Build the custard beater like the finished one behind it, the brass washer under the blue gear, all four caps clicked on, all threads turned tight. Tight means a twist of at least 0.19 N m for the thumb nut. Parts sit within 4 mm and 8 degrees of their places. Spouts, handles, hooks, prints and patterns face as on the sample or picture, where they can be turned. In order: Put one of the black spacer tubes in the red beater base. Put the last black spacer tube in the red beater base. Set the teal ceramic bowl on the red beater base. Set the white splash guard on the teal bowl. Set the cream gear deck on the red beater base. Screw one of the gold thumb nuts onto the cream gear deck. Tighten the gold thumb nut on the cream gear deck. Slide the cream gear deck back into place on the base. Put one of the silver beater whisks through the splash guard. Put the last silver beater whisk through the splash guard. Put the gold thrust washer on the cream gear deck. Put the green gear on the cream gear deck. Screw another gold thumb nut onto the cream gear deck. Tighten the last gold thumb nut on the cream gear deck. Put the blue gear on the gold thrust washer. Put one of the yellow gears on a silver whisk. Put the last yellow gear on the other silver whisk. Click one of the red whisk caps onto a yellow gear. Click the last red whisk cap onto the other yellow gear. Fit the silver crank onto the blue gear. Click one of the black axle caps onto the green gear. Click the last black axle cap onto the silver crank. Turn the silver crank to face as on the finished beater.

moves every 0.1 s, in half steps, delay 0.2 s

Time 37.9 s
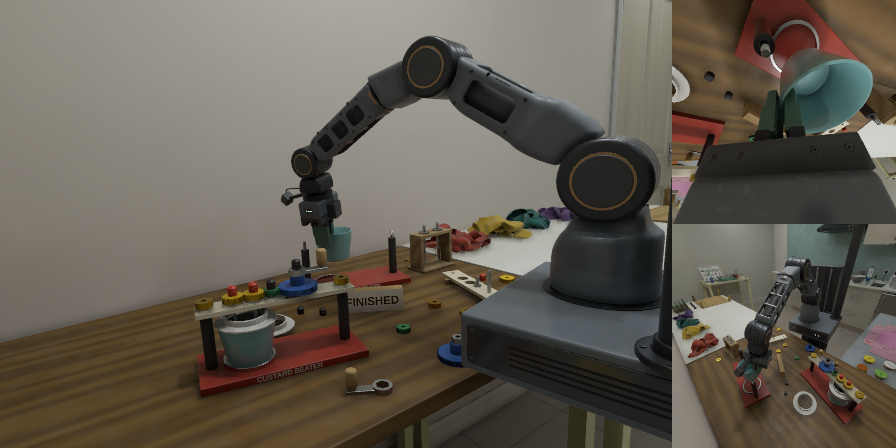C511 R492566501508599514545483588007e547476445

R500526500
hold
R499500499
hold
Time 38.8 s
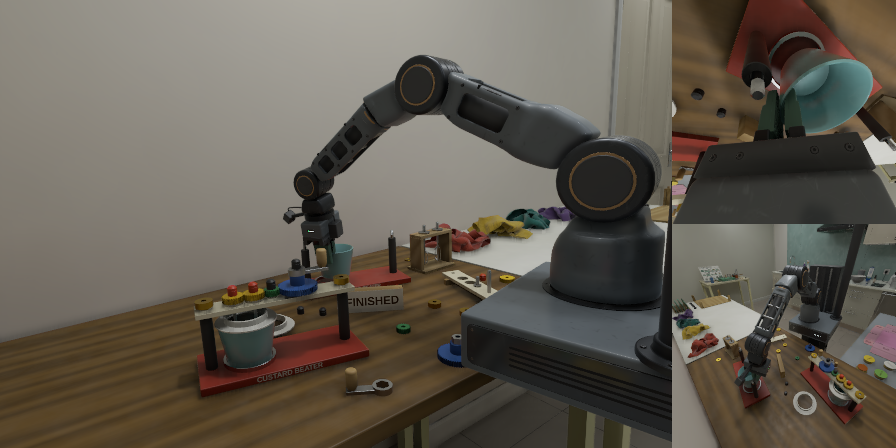C511 R492575502508599515545483588007e544483448

R490520496
R497516500501500501500
hold
R500500500
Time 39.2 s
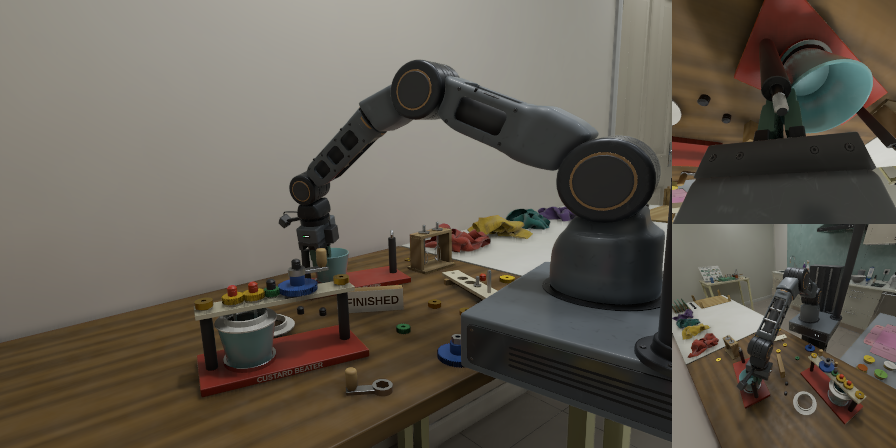C511 R489578501507598516544483588007e542485448

hold
hold
hold
R500500500500500500516
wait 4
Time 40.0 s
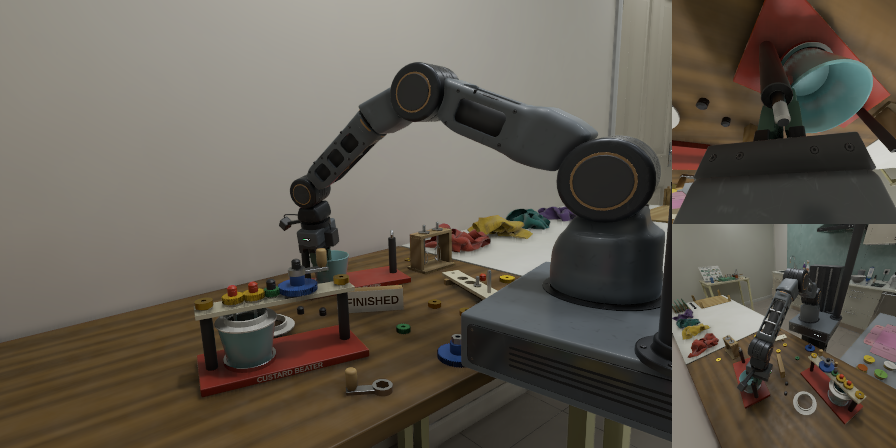C511 R489579501507598516545482588007e542486448

hold
R500496500
R500478500
R500458497500500500540
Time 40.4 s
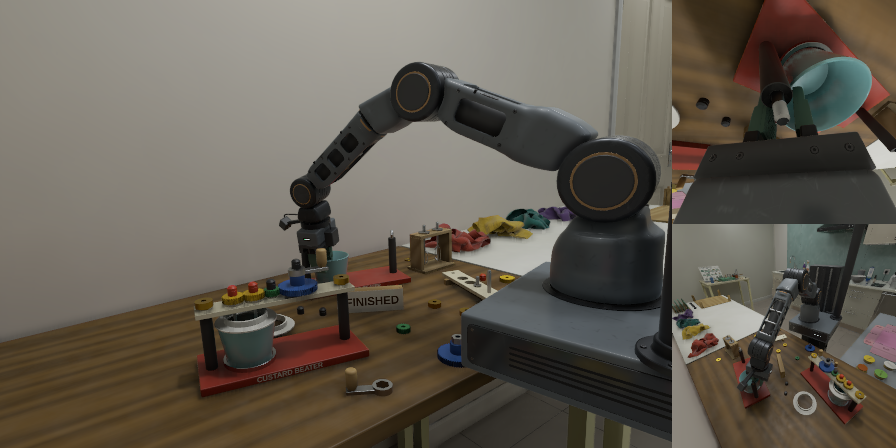C511 R489579501507598516545482588023e542486448

R491446483497498500540
R481448464494494500540
R466462439493492502540
R453478420493490502536
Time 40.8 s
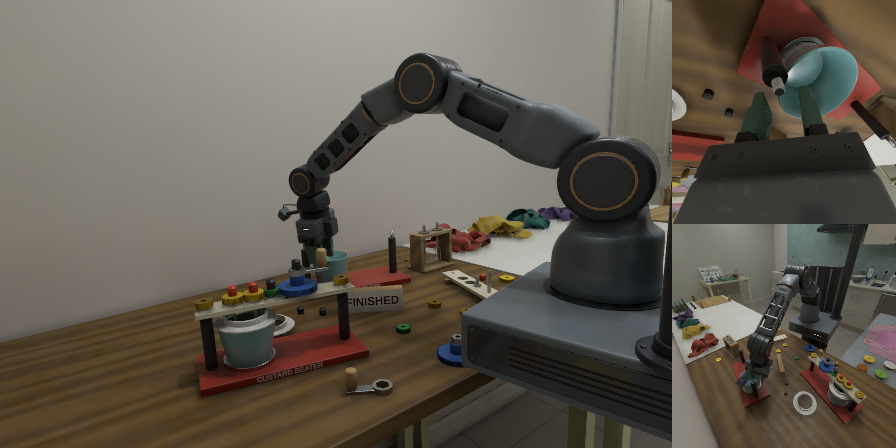C511 R488572500507599516544483588041e543482446

R447494409490490502500
R446504405489490503500
R449516408489490503500
R447526409490490502500
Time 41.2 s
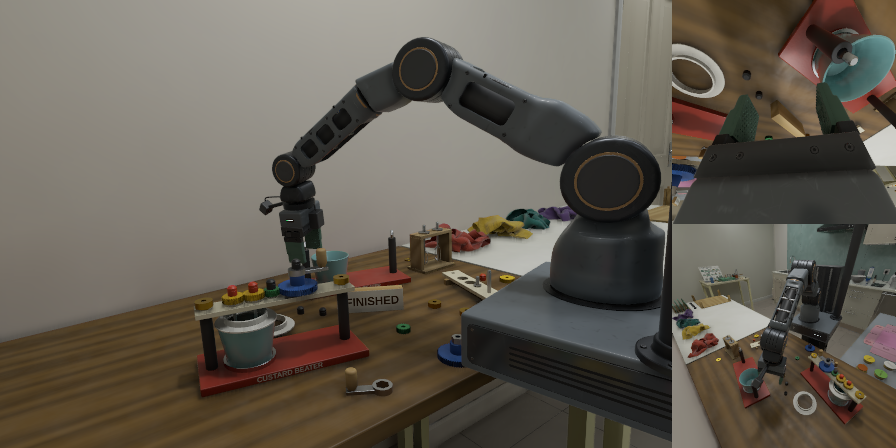C511 R479566485505599511538488592077e541478439

R450536415492490503500
R453544420492490503500
R463556434492490503500
R472564453494490503500
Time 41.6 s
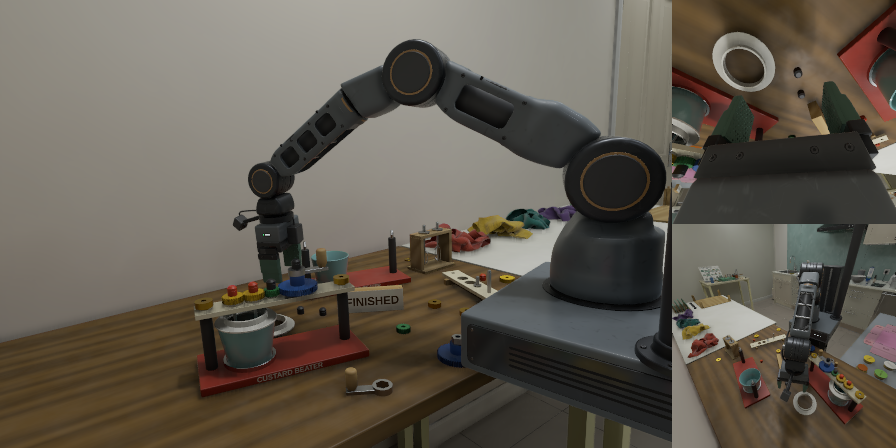C511 R469571465502600504532495595086e536480432

R485558475
R495544490499496501500
R500524497
hold
